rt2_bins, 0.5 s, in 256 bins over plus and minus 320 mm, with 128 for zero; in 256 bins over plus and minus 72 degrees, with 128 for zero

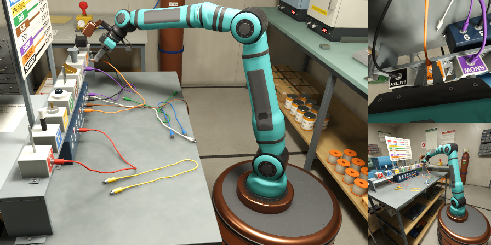R 829 -367 975, 64 2 -77, -2 100 0, 13. Base. Camera 594 1147 1521, -10 -86 -51, -99 10 4

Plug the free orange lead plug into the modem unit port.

0 128 128 128 128 128 128 254 128 128 128
